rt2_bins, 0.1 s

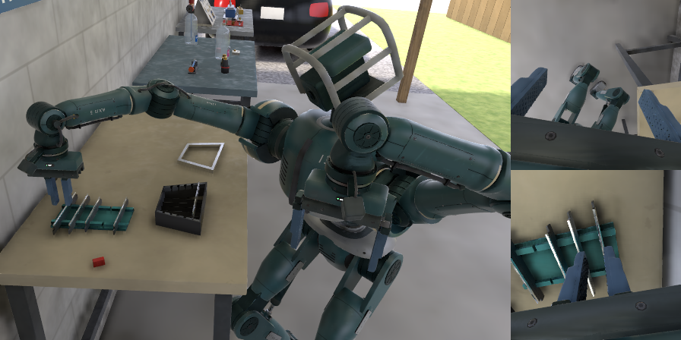R 605 -330 72, -1 0 -100, 77 -64 -1, 20. L 396 300 241, 0 0 -100, 47 -88 0, 110. Base. Camera 845 588 656, -60 -64 -48, -75 65 7

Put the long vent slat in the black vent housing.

0 129 127 123 128 128 128 209 128 128 128 128 128 128 0 128 128 128
